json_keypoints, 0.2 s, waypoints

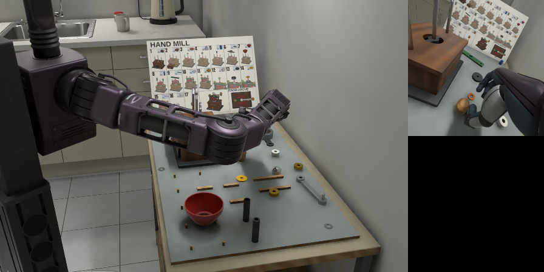R 495 -268 80, -18 21 -96, 68 73 3, 17, tips 13 18 90, 14 58 91, 5 37 62, -9 34 56, -17 33 50. Base. Camera -353 -936 656, 63 63 -46, 70 -71 0
{"arm": {"points": [516.1, -292.9, 195.6, 482.4, -281.4, 79.5, 507.3, -254.7, 80.7], "thumb": [13.2, 18.4, 89.8], "index": [14.2, 58.2, 90.9], "middle": [5.3, 36.9, 62.3], "ring": [-8.5, 34.1, 55.6], "little": [-17.4, 32.7, 50.1]}, "base": [0.0, 0.0, 0.000]}

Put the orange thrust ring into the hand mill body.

{"arm": {"points": [561.6, -260.0, 160.2, 514.0, -254.9, 48.7, 531.3, -222.3, 48.9], "thumb": [14.2, 17.9, 90.1], "index": [13.9, 60.8, 91.4], "middle": [5.3, 36.4, 62.6], "ring": [-8.5, 33.1, 55.7], "little": [-18.4, 32.7, 50.1]}, "base": [0.1, 0.0, 0.000]}
